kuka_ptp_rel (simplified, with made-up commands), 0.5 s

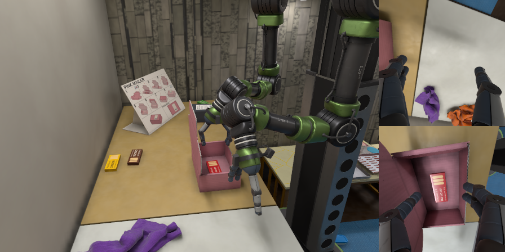R joints -36 -15 123 -29 -79 -134, 398 -72 122, 0 1 -100, -98 21 0, 81, tips 0 -50 145, 12 48 146, -12 48 147. L joints -4 -4 117 -43 -109 -102, 442 267 141, 0 0 -100, 0 100 0, 126, tips 0 75 146, 12 -74 146, -12 -74 147. Torso joints 707. Base. Camera 748 792 643, -24 -87 -43, -96 28 -4

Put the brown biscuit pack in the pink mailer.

R: PTP_REL {A1 23.98, A2 -7.47, A3 5.11, A4 2.89, A5 4.75, A6 -3.76}
R: GRIP(81.9)
L: PTP_REL {A1 0.06, A2 0.05, A3 -0.11, A4 0.03, A5 0.05, A6 -0.01}
